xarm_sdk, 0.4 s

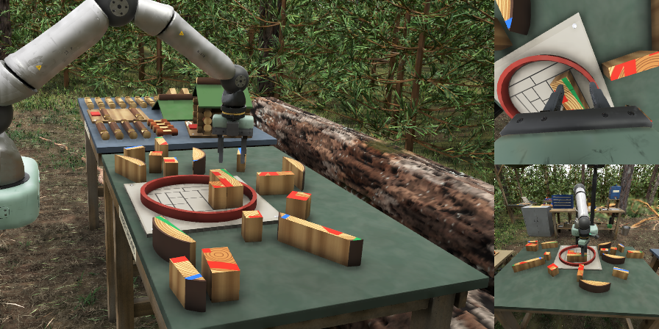R 648 40 106, 1 3 -100, 94 -35 0, 50. Base. Camera 170 -1289 497, 35 89 -28, 93 -36 4
arm.set_servo_cartesian([647.9, 40.2, 106.2, -179.9, -1.9, 69.3])
arm.set_gripper_position(383)
base.move(0.0, 0.0, 0.0)

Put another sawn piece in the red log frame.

arm.set_servo_cartesian([695.7, 30.0, 106.1, -180.2, -5.1, 41.0])
